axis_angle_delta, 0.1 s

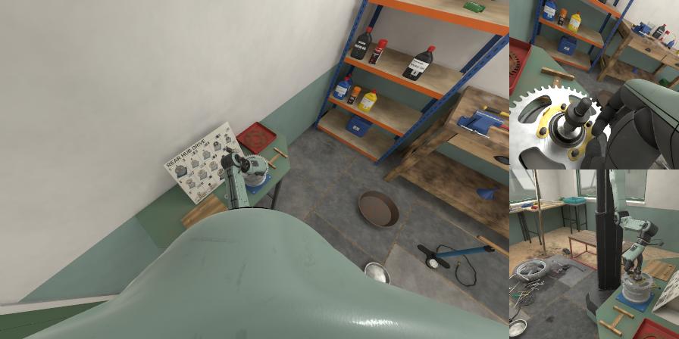R 611 -38 144, 11 1 -99, 29 -96 2, 2, tips 22 41 129, 24 70 131, 8 54 76, -14 52 67. Base. Head -3 58. Camera 99 -4 992, 53 -3 -85, -5 -100 0

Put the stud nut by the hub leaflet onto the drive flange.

position: 0.0 0.0 0.0; gripper: 0.5; thumb: 0.0 -0.1 0.0; index: -0.1 0.4 0.0; middle: 0.0 0.0 0.7; ring: 0.0 -0.1 0.6
base: 0.0 0.0 0.0
